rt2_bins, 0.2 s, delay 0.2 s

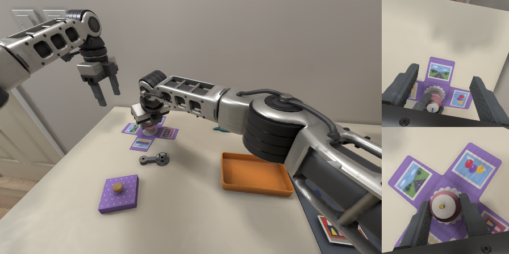R 569 200 37, 37 33 -87, 66 -75 0, 38. L 585 326 131, 0 0 -100, 99 -11 0, 71. Base. Head 5 38. Camera 126 8 378, 79 7 -61, 9 -100 0

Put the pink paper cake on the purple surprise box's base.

0 128 128 123 128 128 128 171 128 128 128 128 128 128 90 128 128 128 128 128
